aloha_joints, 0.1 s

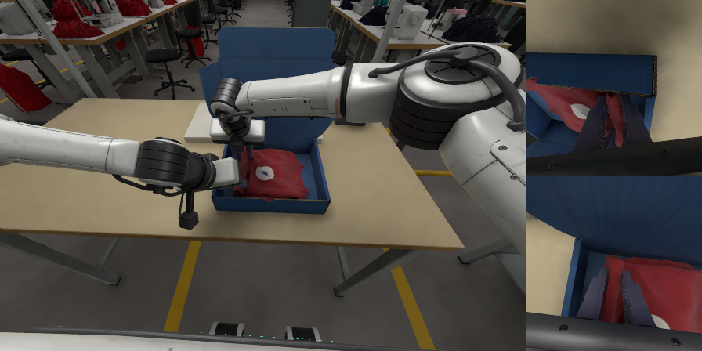R joints 100 -8 -111 63 -95 66 76, 590 87 854, 42 1 -91, 1 -100 -1, 24. L joints 99 44 -110 129 -128 60 -76, 464 90 856, 51 -26 -82, -1 95 -30, 24. Torso joints 292. Base. Head 3 49. Camera 148 4 1258, 66 3 -75, 5 -100 0
[1.727, 0.768, -1.925, 2.256, -2.242, 1.041, -1.333, 0.18, 1.744, -0.145, -1.942, 1.106, -1.664, 1.150, 1.318, 0.18, 0.292, 0.000, 0.000, 0.000, 0.050, 0.850]

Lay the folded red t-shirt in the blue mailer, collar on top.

[1.738, 0.730, -1.925, 2.251, -2.233, 1.087, -1.326, 0.18, 1.747, -0.121, -1.936, 1.135, -1.666, 1.131, 1.331, 0.18, 0.292, 0.000, 0.000, 0.000, 0.052, 0.850]
